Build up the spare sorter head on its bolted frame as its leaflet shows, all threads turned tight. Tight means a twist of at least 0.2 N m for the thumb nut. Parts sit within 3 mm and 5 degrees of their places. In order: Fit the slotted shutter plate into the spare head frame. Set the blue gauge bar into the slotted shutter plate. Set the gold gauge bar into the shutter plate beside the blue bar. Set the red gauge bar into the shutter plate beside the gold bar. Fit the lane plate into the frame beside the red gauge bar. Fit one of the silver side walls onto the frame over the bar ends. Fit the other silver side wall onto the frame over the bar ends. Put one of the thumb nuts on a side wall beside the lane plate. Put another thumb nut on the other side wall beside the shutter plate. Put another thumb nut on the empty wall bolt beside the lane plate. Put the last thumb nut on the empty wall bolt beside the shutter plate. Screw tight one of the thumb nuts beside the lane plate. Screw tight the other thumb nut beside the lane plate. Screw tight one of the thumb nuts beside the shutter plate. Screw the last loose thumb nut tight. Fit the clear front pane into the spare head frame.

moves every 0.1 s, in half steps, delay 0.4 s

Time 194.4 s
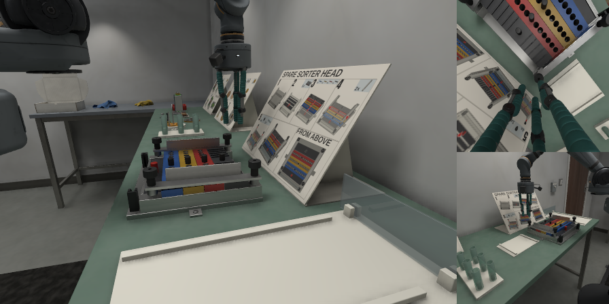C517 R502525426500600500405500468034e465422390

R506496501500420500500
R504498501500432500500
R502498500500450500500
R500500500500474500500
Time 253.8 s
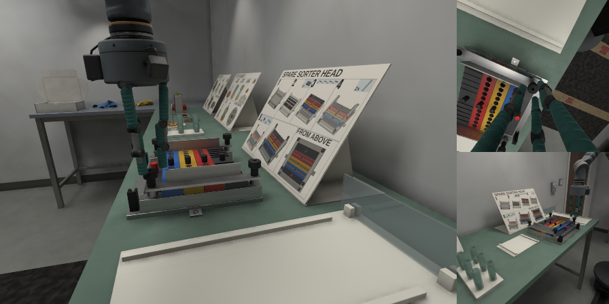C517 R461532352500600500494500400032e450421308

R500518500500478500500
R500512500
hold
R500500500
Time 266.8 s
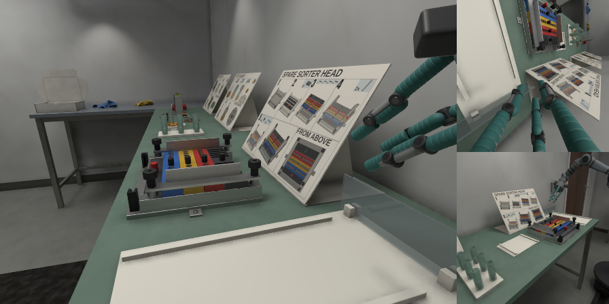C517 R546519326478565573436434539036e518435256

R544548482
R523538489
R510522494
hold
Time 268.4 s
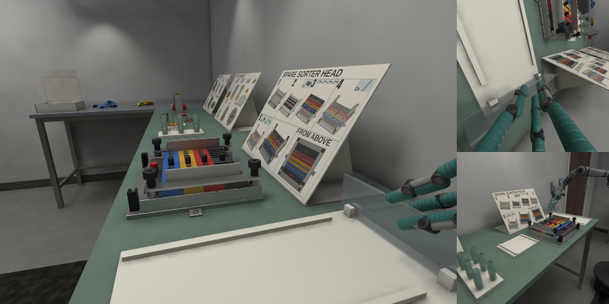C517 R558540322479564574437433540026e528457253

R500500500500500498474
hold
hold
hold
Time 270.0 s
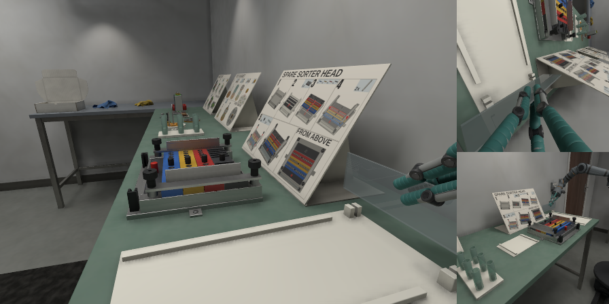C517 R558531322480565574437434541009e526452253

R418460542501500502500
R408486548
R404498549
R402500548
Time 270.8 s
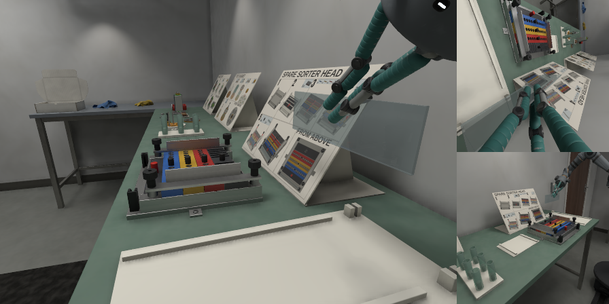C517 R533507335480564574437433541009e507424259

R402500546500500500500
R402500546
R404498549
R402498548500500502500
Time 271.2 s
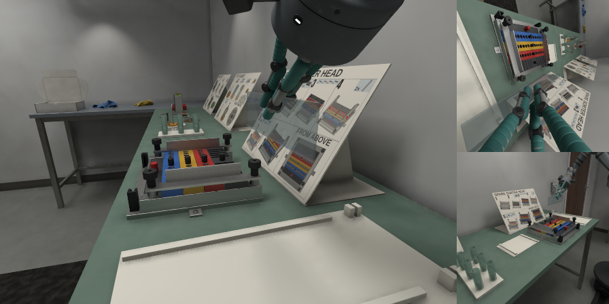C517 R512507346481565574438434542009e495417267

R402500548
R402500546
R402498546500502500500
R404498549
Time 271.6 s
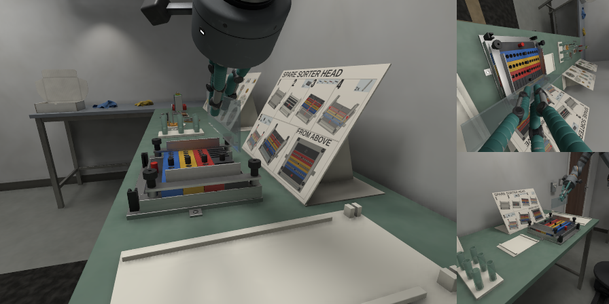C517 R491507356481565574438434542009e482412275

R404500549
R404504547
R411522542
R423544537
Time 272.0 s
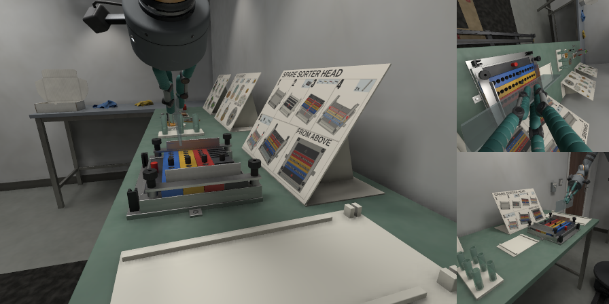C517 R472507365481565574438434542009e467410284

R451572525
R477592511
R495584503
R502562499
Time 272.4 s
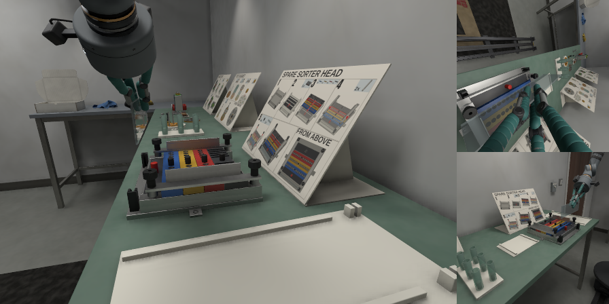C517 R449511377481565574438434543009e453411293

R503532497
R502510499
hold
hold
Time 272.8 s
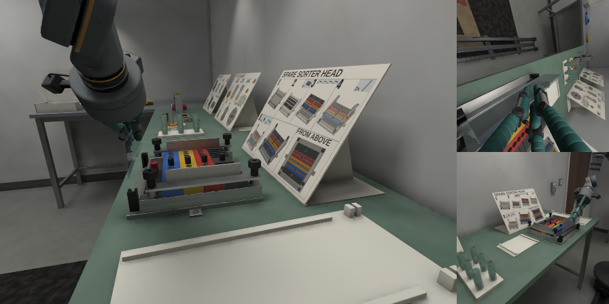C517 R444528379481565574438434543009e452422308

R500500500500502500500
R502500500
R501502502500502500500
R501506502
R502508500
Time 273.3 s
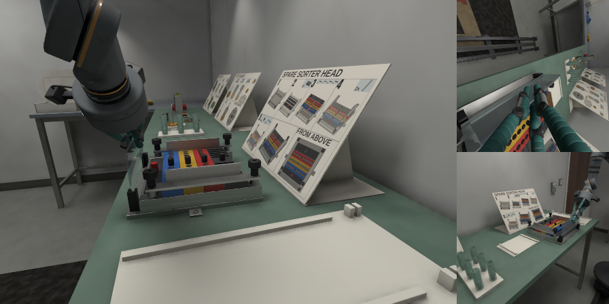C517 R445531379482565574438434543009e453425311

R500508500
R500508500
R500510500
R500510500
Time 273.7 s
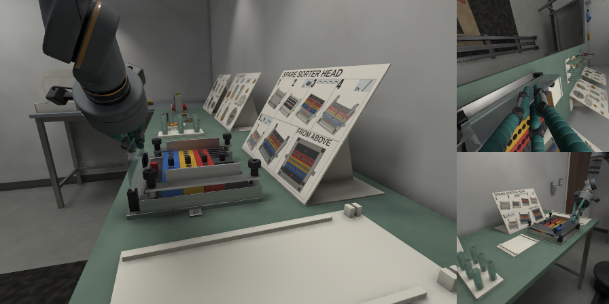C517 R445531379483565574439434544009e453426312

R500510500
R500510500
R498510500
R498510500
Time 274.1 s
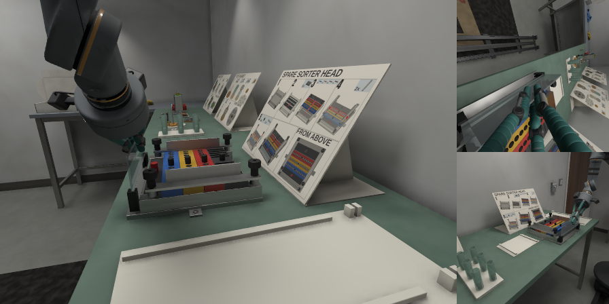C517 R445533380483565574439434544009e454428313

R500510500
R500510500
R500510500
R500510500
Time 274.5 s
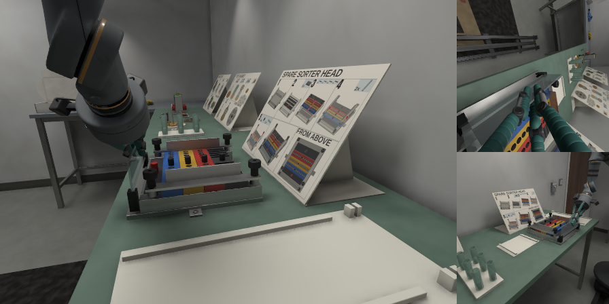C517 R445535380483565574439434544009e454430314

R500510500
R500510500
R500510500
R500510500
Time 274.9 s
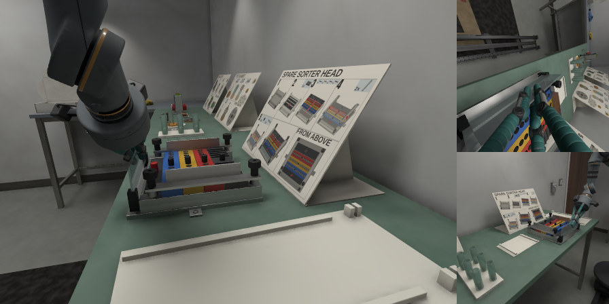C517 R445538379483565574439434544009e455432316

R500510500
R498510500
hold
hold
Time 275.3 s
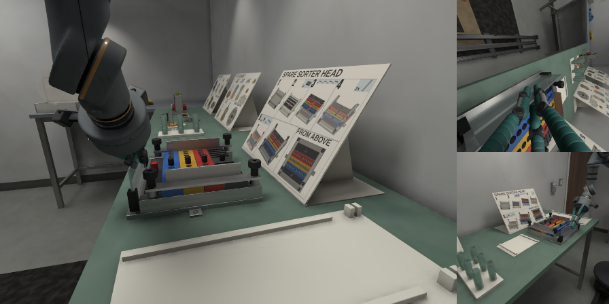C517 R445540379483565574439434544009e455434317

R500500500500500500511
hold
hold
hold
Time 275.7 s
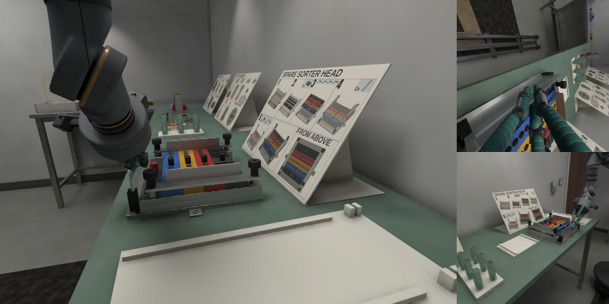C517 R445542379483565574439434544009e456435318

hold
hold
R501476494
R503448488500500500540
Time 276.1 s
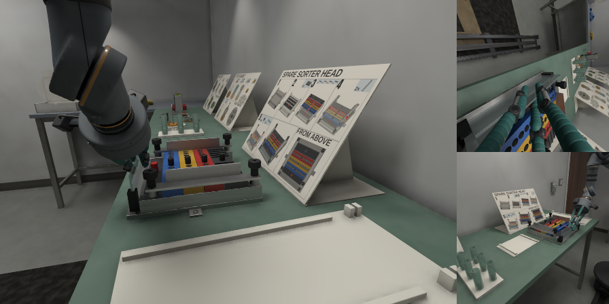C517 R445542379483565574439434543020e455435318

R502426490500500500540
R501414496500500502540
R499408504500500500540
R498408508500500500540
R498422508500500500540
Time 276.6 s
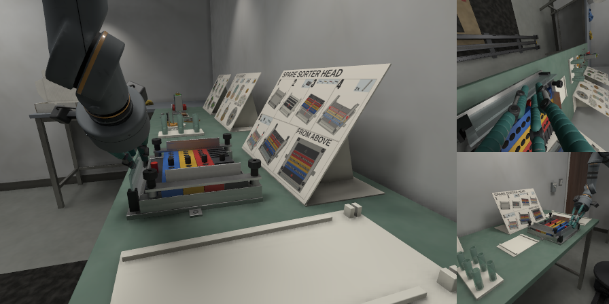C517 R445539379483565574439434544020e455430315

R501444506500500500540e494470457
R501472504
hold
hold
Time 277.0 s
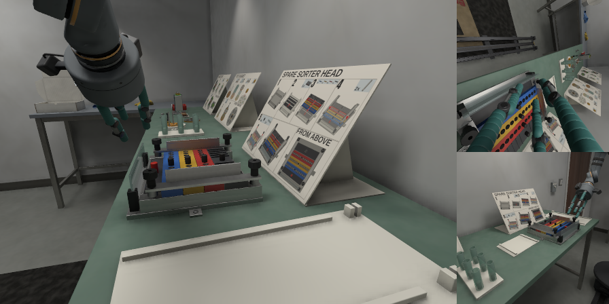C517 R445520378483565574439434544046e449415301

hold
hold
R500500500
hold
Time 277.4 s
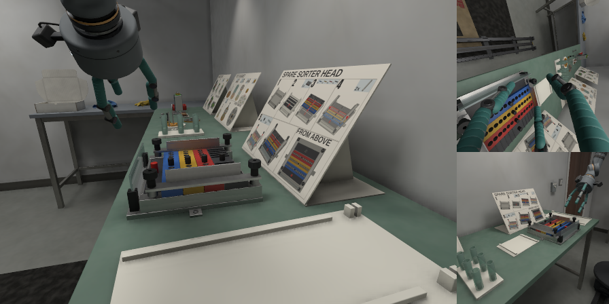C517 R445510379483565574439434544087e449411295

hold
hold
hold
hold
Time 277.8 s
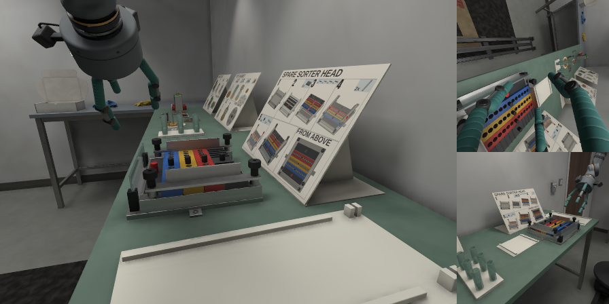C517 R445510379483565574439434544091e449411295

hold
hold
hold
hold
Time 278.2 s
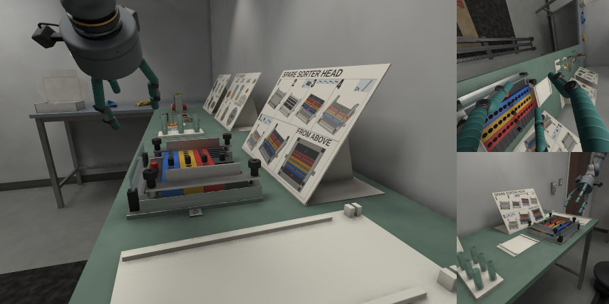C517 R445510379483565574439434544091e449411295

hold
hold
hold
hold
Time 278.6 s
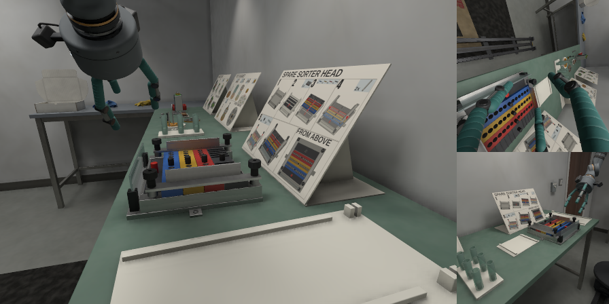C517 R445510379483565574439434544091e449411295

done
